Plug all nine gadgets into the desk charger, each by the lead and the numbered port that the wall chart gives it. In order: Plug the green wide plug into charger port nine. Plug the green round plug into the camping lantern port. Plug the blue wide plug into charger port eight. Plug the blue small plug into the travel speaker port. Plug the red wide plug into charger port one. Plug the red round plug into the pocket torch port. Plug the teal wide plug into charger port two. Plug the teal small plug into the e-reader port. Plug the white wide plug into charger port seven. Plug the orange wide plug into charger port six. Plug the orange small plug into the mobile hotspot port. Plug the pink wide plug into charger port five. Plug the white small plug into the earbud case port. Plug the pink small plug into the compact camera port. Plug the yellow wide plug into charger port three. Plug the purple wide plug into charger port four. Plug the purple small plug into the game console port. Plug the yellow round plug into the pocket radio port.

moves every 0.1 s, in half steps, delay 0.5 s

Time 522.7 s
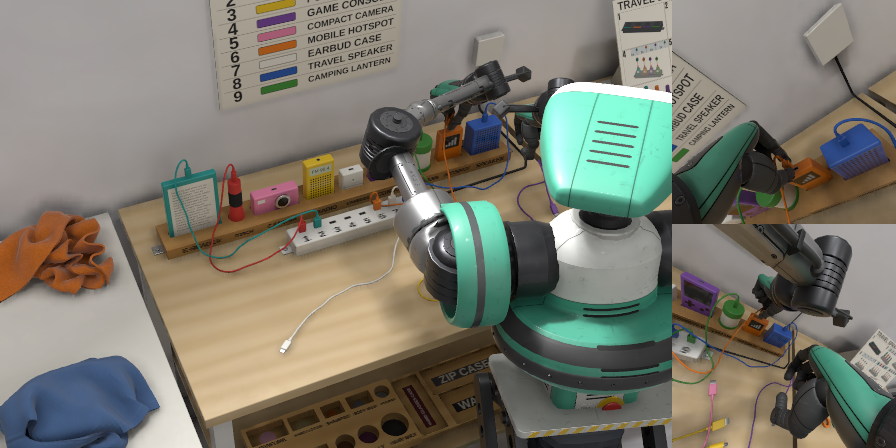C541 R596782624500600500489500599010t518529606i517565608m506544574r490540566l479539559e683746589 L566794668490599509548513413000t514464625i516446626m506456567r490459560l479460554e525740577

R550492524 L500476500m500499500r499500499
R570490534 L501466499m500499499
R589488543 L503456494t501491498
R600486549 L508452488
R606486552e568496456 L515450475500502500500e493470493
R607484553e564494454 L525454463499504499500
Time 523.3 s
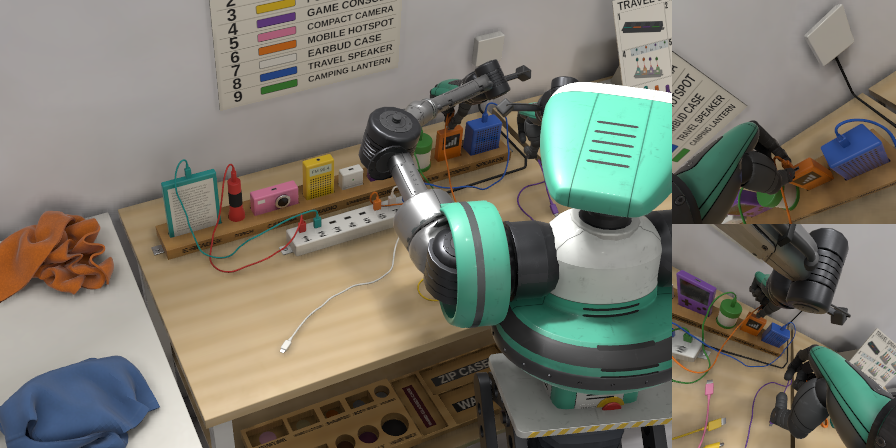C541 R598781625500600500489500599010t518529606i517565608m506544574r490540566l479539559e685746588 L566793668490599509548513413000t514464625i516446626m506457568r490459560l479460554e525740577

R608484552e553496457 L539464450496510498500
R608484552e544498459 L552476441494516497500t502491497i502510497m500500499r500499499l500499499
R607486553 L566486436493522496500t502489496i502511496m500500498r500499498
R606486552 L573500432492526494500t501488496i502513496m500500497r500499498l500499498
